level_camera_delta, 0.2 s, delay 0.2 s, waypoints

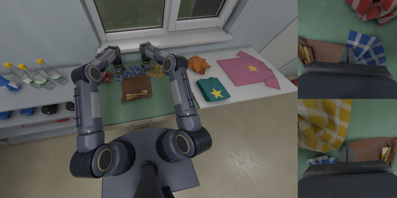R -15 636 602, 3 99 -13, 17 -14 -98, 2. L -225 635 565, 3 99 -14, -17 14 98, 2. Base. Head -10 60. Camera 1432, 0 87 49, 100 0 0

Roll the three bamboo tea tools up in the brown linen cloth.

R500506503500500500515 L500506503500500500515 B500500500
